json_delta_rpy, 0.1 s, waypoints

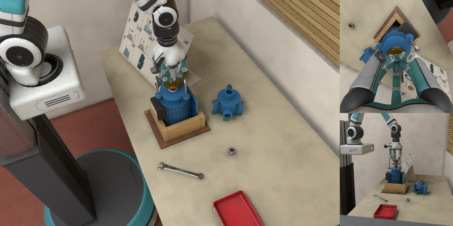R 449 -94 256, 0 0 -100, 17 99 0, 10, tips 0 -12 146, 12 -4 146, 8 11 147, -8 11 147, -12 -3 147. Base. Camera 230 -786 973, 17 60 -78, 93 -37 -8

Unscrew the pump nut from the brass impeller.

{"arm": {"position": {"x": -0.7, "y": -0.2, "z": -2.8}, "rotation": {"roll": -0.4, "pitch": 0.3, "yaw": 38.1}, "grip": 0.00, "thumb": {"thumb_x": 0.0, "thumb_y": 1.9, "thumb_z": -1.1}, "index": {"index_x": -4.0, "index_y": -1.0, "index_z": -1.0}, "middle": {"middle_x": -2.6, "middle_y": -3.4, "middle_z": -2.0}, "ring": {"ring_x": 2.0, "ring_y": -3.0, "ring_z": -2.0}, "little": {"little_x": 1.0, "little_y": 1.1, "little_z": -0.6}}, "base": {"forward": 0.7, "left": 0.5, "turn_left": 0.0}}
